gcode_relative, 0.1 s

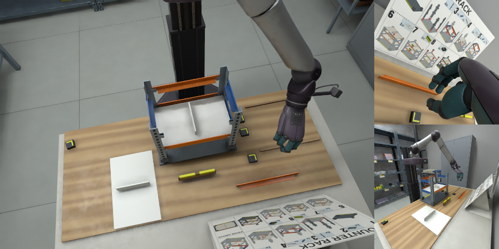R 629 190 186, 2 -15 -99, 96 -29 6, 15, tips 15 32 125, 24 61 126, 6 61 125, -10 40 66, -21 39 59. Base. Camera 930 -140 992, -47 4 -88, 19 98 -5

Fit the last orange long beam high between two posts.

G91 G1 X10.9 Y-7.2 Z-20.3 A-0.8 B0.2 C3.0 S15.0
